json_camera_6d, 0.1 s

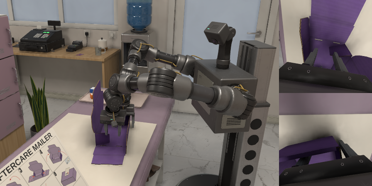R -84 177 1542, 1 92 40, 100 1 -4, 84. L -128 191 1343, -5 81 59, -100 -9 3, 50. Base. Camera 736, 1 -93 -36
{"right": {"position": [-0.084, 0.177, 1.542], "rotation": [0.039, -0.402, 0.915, 0.999, 0.010, -0.038], "gripper": 0.084}, "left": {"position": [-0.128, 0.191, 1.343], "rotation": [-0.075, 0.584, -0.808, -0.996, -0.087, 0.030], "gripper": 0.050}, "base": [0.000, 0.000, 0.000]}

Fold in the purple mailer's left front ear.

{"right": {"position": [-0.087, 0.186, 1.551], "rotation": [0.052, -0.417, 0.907, 0.998, -0.007, -0.060], "gripper": 0.086}, "left": {"position": [-0.098, 0.180, 1.311], "rotation": [-0.062, 0.584, -0.810, -0.998, -0.039, 0.048], "gripper": 0.037}, "base": [0.000, 0.000, 0.000]}
